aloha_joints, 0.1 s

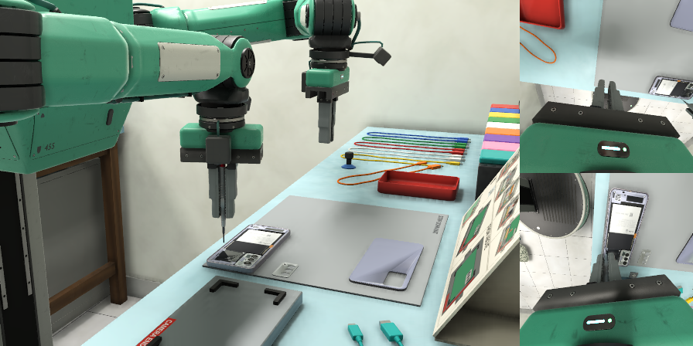R joints 93 33 -95 121 -90 86 160, 452 -81 71, 0 0 -100, 95 31 0, 8. L joints 100 47 -95 114 97 -90 66, 521 198 131, -1 0 -100, -1 -100 0, 8. Torso joints 535. Base. Camera 807 -786 337, -38 89 -26, 92 39 0
[1.747, 0.822, -1.651, 1.991, 1.701, -1.570, 1.152, 0.08, 1.619, 0.572, -1.657, 2.115, -1.570, 1.498, 2.800, 0.08, 0.535, 0.000, 0.000, 0.000]

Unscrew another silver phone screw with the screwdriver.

[1.747, 0.822, -1.651, 1.991, 1.701, -1.570, 1.152, 0.08, 1.615, 0.575, -1.660, 2.120, -1.584, 1.492, 2.813, 0.00, 0.535, 0.000, 0.000, 0.000]
